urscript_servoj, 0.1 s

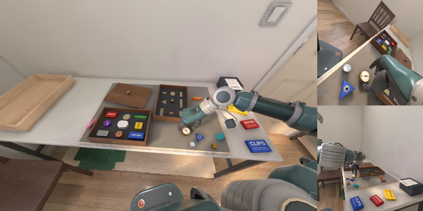R joints 94 90 -105 128 113 -57 -54, 341 -221 48, 0 0 -100, 14 99 0, 35, tips 15 12 124, 15 81 126, 6 44 74, -10 40 66, -21 39 59. Torso joints 576. Base. Head -14 49. Camera 127 -24 515, 64 -16 -75, -25 -97 0
servoj([1.6480, 1.5702, -1.8312, 2.2367, 1.9642, -0.9896, -0.9399])
rq_move(162)
set_thumb([0.015, 0.012, 0.124])
set_index([0.015, 0.081, 0.126])
set_middle([0.006, 0.044, 0.074])
set_ring([-0.010, 0.040, 0.066])
set_little([-0.021, 0.039, 0.059])
set_torso([0.576])
set_base([0.000, 0.000, 0.0000])
set_head([-0.2514, 0.8534])

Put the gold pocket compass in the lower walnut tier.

servoj([1.6077, 1.5607, -1.8562, 2.2290, 1.9375, -0.9392, -0.9636])
rq_move(176)
set_thumb([0.015, 0.014, 0.124])
set_index([0.015, 0.079, 0.126])
set_little([-0.021, 0.039, 0.060])
set_base([0.000, 0.000, 0.0001])
set_head([-0.2491, 0.8529])
